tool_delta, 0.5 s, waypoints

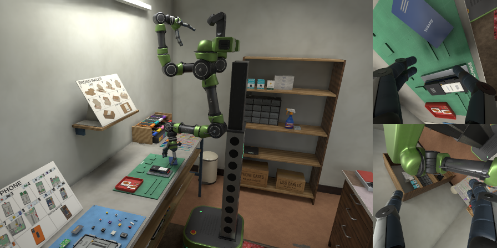R 5 -67 1812, 66 71 25, -62 70 -35, 126, tips 0 -75 146, 12 74 147, -12 74 147. L -115 767 1513, -25 96 9, 60 23 -76, 71, tips 0 45 145, 12 -44 147, -12 -44 146. Base. Camera 1694, 1 31 95, 100 -2 0

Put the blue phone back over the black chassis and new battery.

R500500500500500500500 L533478500489521602501t500500500i500500500m500500500
